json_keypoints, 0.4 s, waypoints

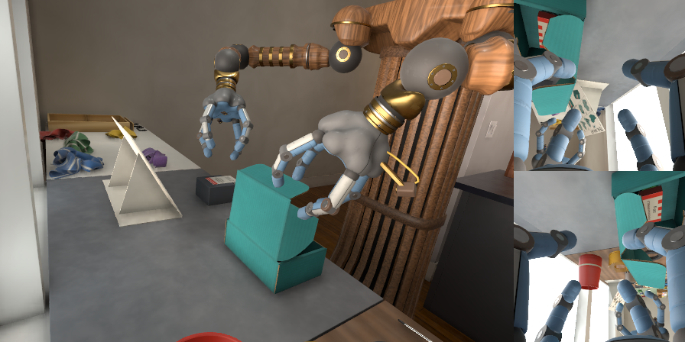R 669 -108 1132, 24 51 -83, -45 82 37, 81, tips 0 -51 179, 51 0 179, 0 50 178, -51 0 179. L 675 226 1134, 21 -53 -82, 49 79 -38, 82, tips 0 51 179, 52 0 179, 0 -51 179, -51 0 179. Base. Camera 1061 598 1323, -57 -77 -29, -82 56 11
{"right": {"points": [639.3, -169.2, 1230.7, 691.3, -149.4, 1113.0, 646.1, -67.0, 1150.3], "thumb": [0.0, -50.7, 178.6], "index": [51.1, -0.1, 178.5], "middle": [0.1, 50.0, 178.4], "ring": [-51.0, 0.1, 178.9]}, "left": {"points": [650.1, 289.8, 1232.3, 700.4, 266.7, 1114.2, 650.2, 186.3, 1152.8], "thumb": [0.0, 51.2, 179.1], "index": [51.6, -0.4, 178.5], "middle": [0.0, -50.7, 179.1], "ring": [-51.1, 0.0, 179.0]}, "base": [0.0, 0.0, 0.000]}

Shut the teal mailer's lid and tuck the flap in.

{"right": {"points": [673.4, -137.3, 1215.4, 720.2, -126.7, 1094.4, 677.3, -41.3, 1127.5], "index": [51.0, 0.5, 178.3], "middle": [-0.2, 50.1, 178.3], "ring": [-51.3, 0.4, 178.9]}, "left": {"points": [682.2, 256.7, 1217.1, 728.0, 244.2, 1095.7, 680.6, 160.3, 1129.4], "thumb": [0.0, 50.4, 179.0], "index": [51.4, -0.3, 178.5], "middle": [0.7, -50.5, 178.9], "ring": [-51.2, 0.0, 179.4]}, "base": [0.1, -0.1, 0.000]}
